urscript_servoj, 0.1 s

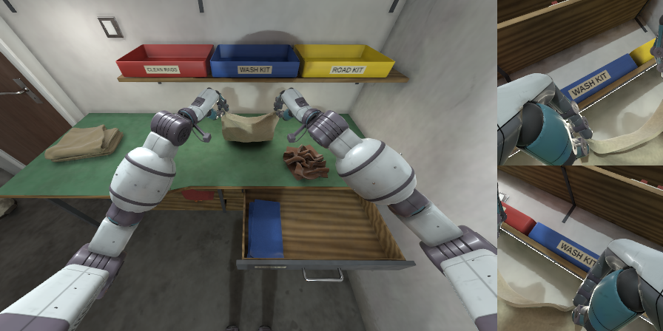R joints 54 42 -36 117 11 -39 43, 794 -120 1108, 69 27 -67, 63 24 74, 0, tips 19 49 152, 25 69 154, 5 69 154. L joints 46 28 -20 116 24 -43 15, 796 107 1107, 67 -30 -68, -62 27 -74, 0, tips 22 -51 152, 34 -68 156, 6 -66 153. Torso joints 498. Base. Head 0 49. Camera 182 0 1464, 66 0 -75, 0 -100 0
servoj([0.9483, 0.7412, -0.6236, 2.0457, 0.1989, -0.6811, 0.7418]) # right
rq_move(255) # right
set_thumb([0.019, 0.049, 0.152]) # right
set_index([0.025, 0.069, 0.154]) # right
set_middle([0.005, 0.069, 0.154]) # right
servoj([0.8028, 0.4823, -0.3445, 2.0266, 0.4251, -0.7520, 0.2550]) # left
rq_move(255) # left
set_thumb([0.022, -0.051, 0.152]) # left
set_index([0.034, -0.068, 0.156]) # left
set_middle([0.006, -0.066, 0.153]) # left
set_torso([0.498])
set_base([0.000, 0.000, 0.0000])
set_head([-0.0007, 0.8485])

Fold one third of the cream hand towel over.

servoj([0.9474, 0.7409, -0.6232, 2.0461, 0.1975, -0.6811, 0.7423]) # right
set_thumb([0.026, 0.078, 0.139]) # right
set_index([0.029, 0.048, 0.145]) # right
set_middle([0.007, 0.059, 0.149]) # right
set_thumb([0.026, -0.080, 0.139]) # left
set_index([0.028, -0.043, 0.145]) # left
set_middle([0.006, -0.058, 0.149]) # left
